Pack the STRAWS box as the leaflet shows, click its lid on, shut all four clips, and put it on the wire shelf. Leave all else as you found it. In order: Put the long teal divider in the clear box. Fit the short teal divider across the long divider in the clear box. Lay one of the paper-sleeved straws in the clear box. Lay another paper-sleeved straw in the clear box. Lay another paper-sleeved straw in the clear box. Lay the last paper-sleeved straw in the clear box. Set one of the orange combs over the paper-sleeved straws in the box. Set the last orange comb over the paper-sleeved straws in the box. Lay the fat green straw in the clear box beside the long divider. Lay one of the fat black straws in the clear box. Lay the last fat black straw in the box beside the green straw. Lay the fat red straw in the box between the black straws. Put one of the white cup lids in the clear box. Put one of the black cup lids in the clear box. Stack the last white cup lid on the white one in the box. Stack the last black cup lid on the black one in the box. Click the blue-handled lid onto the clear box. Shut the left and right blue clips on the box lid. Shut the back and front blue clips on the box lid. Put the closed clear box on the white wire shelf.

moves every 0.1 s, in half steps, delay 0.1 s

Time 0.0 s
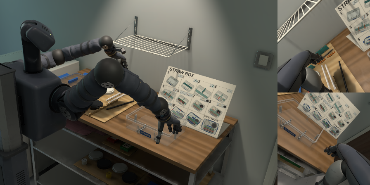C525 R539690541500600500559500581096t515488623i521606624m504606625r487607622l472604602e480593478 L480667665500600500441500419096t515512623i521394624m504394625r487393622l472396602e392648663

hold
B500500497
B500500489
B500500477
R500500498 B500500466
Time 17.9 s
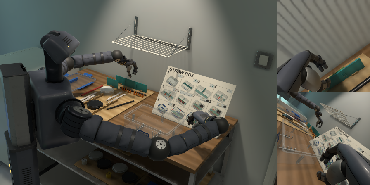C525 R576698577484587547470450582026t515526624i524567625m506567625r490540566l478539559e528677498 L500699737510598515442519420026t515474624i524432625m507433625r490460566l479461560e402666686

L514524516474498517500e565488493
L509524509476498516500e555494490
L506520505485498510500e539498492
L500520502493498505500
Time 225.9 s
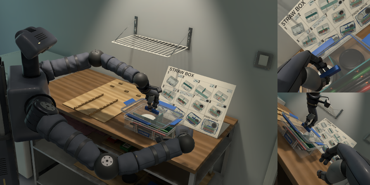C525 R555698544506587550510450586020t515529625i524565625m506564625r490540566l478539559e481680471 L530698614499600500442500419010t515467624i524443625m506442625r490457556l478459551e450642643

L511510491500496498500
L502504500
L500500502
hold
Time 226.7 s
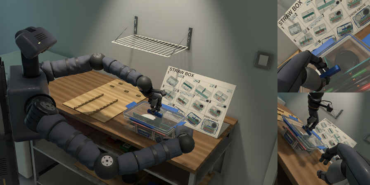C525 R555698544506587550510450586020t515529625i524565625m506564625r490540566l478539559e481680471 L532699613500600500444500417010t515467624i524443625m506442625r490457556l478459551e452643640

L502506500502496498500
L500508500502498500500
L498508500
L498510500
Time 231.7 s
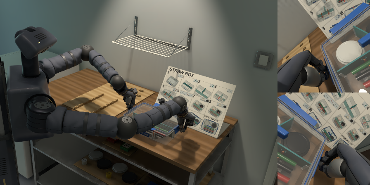C525 R566710589501600500557500582000t515544624i524552625m506552625r490543557l478542551e495666515 L498710636500600501444500417000t515458624i523450625m506450625r490458557l478458551e432644674

R491500507t500503499i500499500r500499503l501499503 Lt500497499
Li500501499r500501502l501501502
Rt501504499r500500501 Lr500501502
Rr500500501
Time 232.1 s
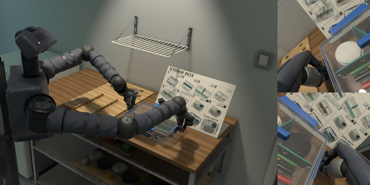C525 R565711590500600500557500582000t515544624i524552625m506553625r490542560l479541554e495666515 L498710636500600501444500417000t515459624i523451625m506450625r490458559l478460554e432644674

Lr500500501l500500501
hold
R500498502 L500498502
R506496499 L494496503
R513486495 L487488509l501500500
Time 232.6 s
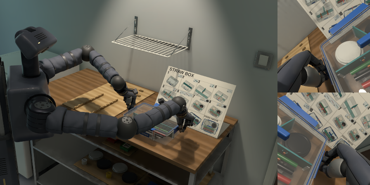C525 R566711589500600500557500582000t515544624i524553625m506553625r490542560l479541554e495666515 L498710636500600500443500418000t515459624i524450625m506450625r490459561l478460555e431644675

R515478490i499498499 L485480512500502500500e483482512
R509476491500494500500 L487476509500508498500
R503474494500486500500 L494474501500514496500
R498468500500476500500 L498468500501522492500
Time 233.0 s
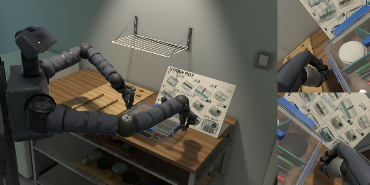C525 R568706588500600500554500584000t515544624i524553625m506553625r490542560l479541554e495664517 L495706638501600501440501420000t515459624i524450625m506450625r490459561l479460555e427640678

R494464499500470500500 L504462502501528490500
R484466498500466500500 L512468501501532488500
R474474497500464500500 L522476500503536488500i499502500
R464486498500464500500 L534486502503536488500
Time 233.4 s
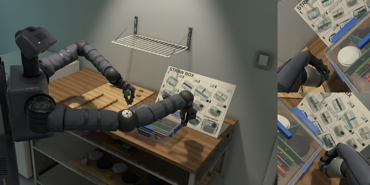C525 R565699587500600500530500596000t515544624i524553625m506553625r490542560l479541554e495660521 L498698638510599501422508438000t515459624i524450625m506450625r490459561l479460555e421639682

R456494497500464500500 L544494503501534488500e485506512
R450500497500464500500e503506472 L548498503501534488500e489508509
R448500496500466500500 L550498503501534486500i500502499e491512509
R446500496500466502500 L550500503501534486500e493518509
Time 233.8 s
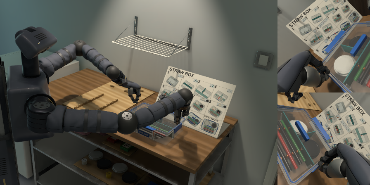C525 R554698587501600500503500600000t515544624i524553625m506553625r490542560l479541554e495662515 L509697638519598499410517461000t515459624i523450626m506450625r490459561l479460555e419641684

R444500496500464502500 L552502504501534486500e497516506
R444502498500464502500 L556504506501534488500t501496499
R444502498500464502500 L556504504501536488500
R446502496500466502500 L552504504501536486500
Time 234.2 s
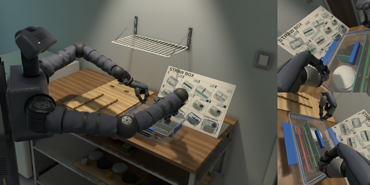C525 R543698587500600500479500598000t515544624i524553625m506553625r490542560l479541554e495664511 L519698639525597495405524482000t515459624i524450625m506450625r490459561l479460555e419644685

R450502497500466500500 L548504503501534486500
R452502499500464500500 L546504503501534488500
R454502499500464502500 L544504503501534488500
R460502498500470502500 L540504504501530488500t500497499
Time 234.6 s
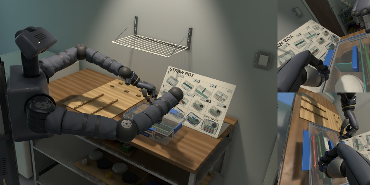C525 R532698586501600500454500589000t515544624i524553625m506553625r490542560l479541554e495666510 L530698639532594488406533509000t515458624i524450625m506450625r490459561l479460555e422646683

R464502498500474500500 L536502504501526490500
R466502498500474500500 L536500504501524490500
R462504498500474502500 L538502502503524490500e519572492
R460504500498472502500e498506502 L538504504503526490500e522598486
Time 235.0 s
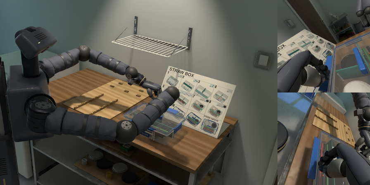C525 R523699586500600501434499575000t515544624i524553625m506553625r490542560l479541554e495668510 L540699639536591482413540529000t515459624i524450625m506450625r490459561l479460555e427653680

R460502500498472500500e500500502 L540506506501530490500
R460502500500472500500e500498502 L542504506501530488500
R466502496500476500500 L534502502503526490500
R474502497500482500500 L524502501503518492500
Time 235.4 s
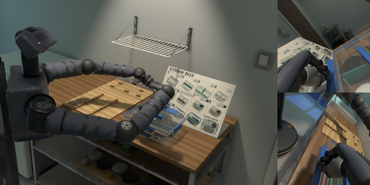C525 R515700586501600500420500561000t515544624i524553625m506553625r490542560l479541554e495668510 L548699640538589475424545547000t515459624i524450625m506450625r490459561l479460555e434668672

R484508498500490502500 L514510501501510494500
R494518499 L504520502
R498526498 L502526502
R498528498 L502526502
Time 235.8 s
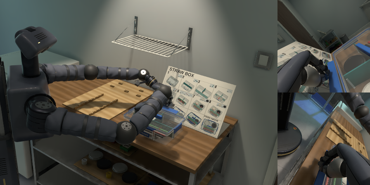C525 R513702585500600500418500557000t515544624i524553625m506553625r490542560l479541554e494670510 L550702640539588473427547550000t515458624i524450625m506450625r490459561l479460555e437672668

R498526498 L502526500
R498524498t501508497i499496498m500496498 L500522500
R500520500t501511496i499494498m500495498r500500498l500500499 L500518500
R504514504r500501497l500500498 L496516498
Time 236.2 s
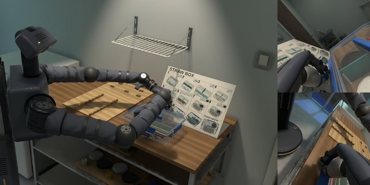C525 R512708585500600500418500557000t515545624i524552625m506552625r490542560l479541554e494673509 L550707640539588473427547550000t515459624i524450625m506450625r490459561l479460555e437675667

R505512507 L495512493
R505508509r500501498l500501498 L495508491
R505506509r500501498 L495506491
R505502511t501505498i499497499m500497499r499501498l500501498 L493506489
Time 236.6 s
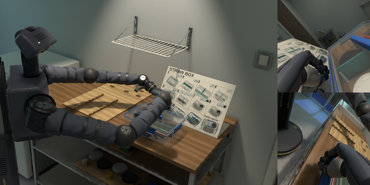C525 R513710586499600500418500557000t515545624i524552625m506552625r490543557l478541552e494674511 L550710639539588473427547550000t515459624i524450625m506450625r490459561l479460555e436676668

R507500511t500502499i499498499m500499499r499500500l501500500 L493504487t500496499
R507500511i499499500m499499500r500499502l501499501 L493504487
Rr500499503l501499503 L493504489
Rr500499503
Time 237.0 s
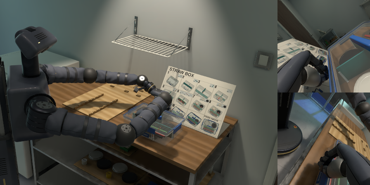C525 R514711587499600500418500557000t515544624i524553626m507553625r490542558l479541552e494673513 L549710639540588474427547549000t515458624i523450625m506450625r490459561l479460555e435676669

Ri500498499
Rt501503499
Rt500503499m500498499l500500501
Ri499498499 L499502494503502506500
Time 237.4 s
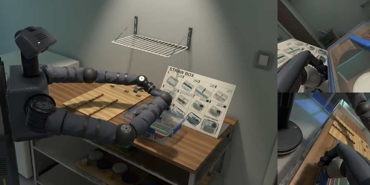C525 R514711587500600500417500556000t515544624i524553625m506553625r490542560l479541554e494673513 L549710638539588474427547549000t515458624i523450625m506450625r490459561l479460555e435676669

Rt500503499 L502502496507502513500
L504504496510502519500
L505506494516502524500
L505506494517502526500
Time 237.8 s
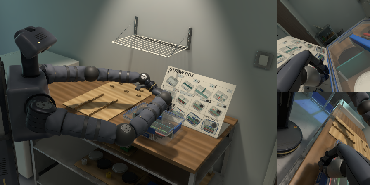C525 R514711587500600500417500556000t515544624i524553625m507553625r490542560l478541555e494673513 L549710639526595482422532554000t515458624i524450625m506450625r490459561l479460555e440670665

L503504492517502526500
L499504492514502520500
L497504492507500513500
L495504491503500506500
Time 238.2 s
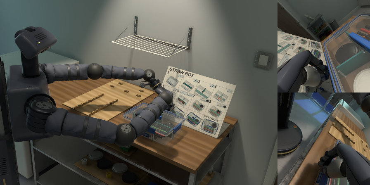C525 R514711587500600500417500556000t515544624i524553625m507553625r490542560l478541555e494673513 L549710638515598490419518555000t515458624i524450625m506450625r490459561l479460555e445664658

L495504491
hold
L498500496
hold
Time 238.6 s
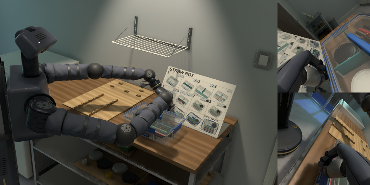C525 R514711588500600500418500557000t515544624i524553625m507553625r490542560l478541555e494673513 L549710638514599491419517555000t515458624i524450625m506450625r490459561l479460555e445664658

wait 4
R498498498 L500498500
R495496493 L504496504
R491488487 L509486511
R490478483 L512478517500500500500t500497499
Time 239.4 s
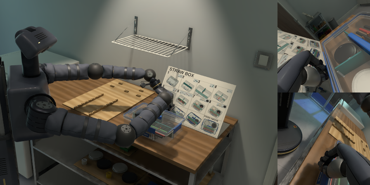C525 R513710586500600500418500557000t515544624i524553625m506553625r490542560l478541555e494674511 L550709639514599490419517556000t515458624i524450625m506450625r490459561l479460555e446664656

R496472485504506500500 L509478511500494500500t500501500i500497500m500497500r500500501l500500501
R503470488506514503500 L502480502500486502500t500509500i500490501m500489500r500501503l500500502
R514466483510522505500 L500474502500476504500t500515500i501485500m500485500r500502504l500500503
R525466475513526507500e497492451 L500468502500470504500i500483501m500486500e482464532
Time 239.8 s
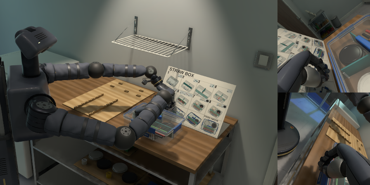C525 R515702583498600506425494566000t515544624i524553625m506553625r490542560l478541555e494673505 L551703641513599492412516544014t515468624i524439626m506438625r490460564l478460557e446660657

R534474467515530508500 L498468496500466504500i500491499r500500502l500500502
R536484464515532508500 L497470492500464504500i499496500r500499502
R540490460515532508500 L493474489500464504500
R545496455515532506500 L490480485500464504500l501501501
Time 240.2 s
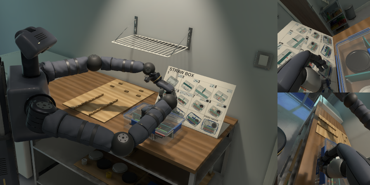C525 R523698575495598519444482581000t515544624i524553625m506553625r490542560l478541555e492673493 L550697639512599495403513519026t515473624i524432626m506433625r490460566l478460559e443651662

R550498451515532506500 L488486481498464504500
R552500449515532508500 L484490476498464504500
R554502449515532508500 L483494472499464506500e500450484
R552502449515532508500 L481498470499464506500e503450476
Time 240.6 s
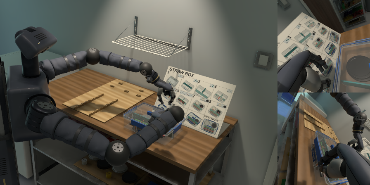C525 R534698564496595531467469589000t515544624i524553625m506553625r490542560l478541555e488676483 L546696634510599498401510492026t515474624i523432626m506433625r490460566l479461559e442641661

R552500447515532506500 L479498470500464504500
R552500449513532505500 L479498468498464504500
R552500451513532507500 L481498470497464506500
R550502451515532508500e485504470 L481500470499464506500
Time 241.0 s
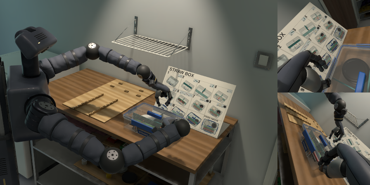C525 R544698554499591541487460591000t515544624i524553625m506553625r490542560l478541555e484678476 L542695628508600499405507469026t515474624i523432626m506433625r490460566l479461559e443633655

R547502453515530506500 L481500470500464504500
R543500456512528505500 L479498468500464504500e515500471
R531500469510520503500 L479498470500464504500
R520502482506512503500 L481500472499464506500
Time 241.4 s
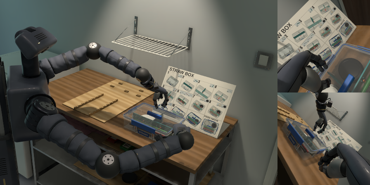C525 R554699545505587549508450586000t515544624i524553625m506553625r490542560l478541555e481679471 L537695621505600500419504441026t515474624i523432626m506433625r490460566l479461559e446632649

R511500491502506500500 L481500472499464506500
L481500468499466506500
L481498470500468504500
L482500476500470504500
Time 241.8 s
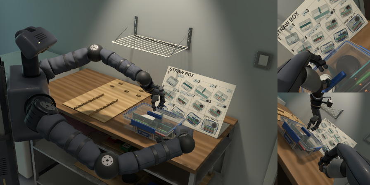C525 R555698544506587550509450586000t515544624i524553625m506553625r490542560l478541555e481679471 L533695615502600500434501425026t515474624i523432626m506433625r490460566l479461559e449632640

L490506485500478504500e511516477
L493510489500488502500e509520491
L496508496
hold
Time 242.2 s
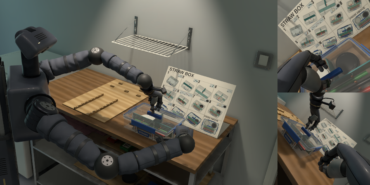C525 R555698544506587550509450586000t515544624i524553625m506553625r490542560l478541555e481679471 L532697612500600500443500418026t515474624i523432626m506433625r490460566l479461559e451634637

R498500500
hold
L500502500
L500512502e504516504
L498524502500500502500t500496500i500505500m500504500e505532511
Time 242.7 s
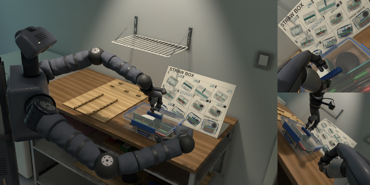C525 R555698544506587550509450586000t515544624i524553625m506553625r490542560l478541555e481680471 L532697612500600500443500418026t515474624i523432626m506433625r490460566l479461559e451636637

L500526502t500495500i500506500m500505500e503530510
L500522502i500506500e503522506
L500512500t500496500i500506499m500505500e501520506
Lt500496500i500506499m500505500e499514506
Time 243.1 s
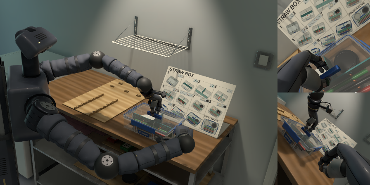C525 R555698544506587550509450586000t515544624i524553625m506553625r490542560l478541555e481680471 L531702613499600500443500418015t515469624i523439626m506438625r490460566l479461559e452642639

Lt500496500i500506500m500505500
Lt500498500i500499500m500505500
Lt501493498i499503499m500503499r500500499
Lt501485495i498507497m500506497r500500497l500500498
